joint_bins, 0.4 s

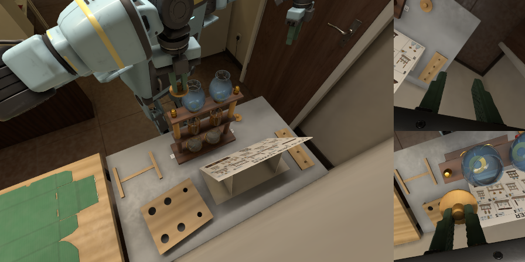R joints 138 45 -90 122 -57 98 -77, 319 -175 1235, 2 -1 -100, 40 92 0, 16. L joints 105 75 -69 117 94 -103 42, 400 386 1160, 18 0 -98, 0 100 0, 38. Torso joints 496. Base. Camera 612 -408 1604, -36 37 -86, 72 69 0

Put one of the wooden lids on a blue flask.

128 119 131 139 133 118 138 0 127 128 128 128 128 128 128 88 129 128 128 128
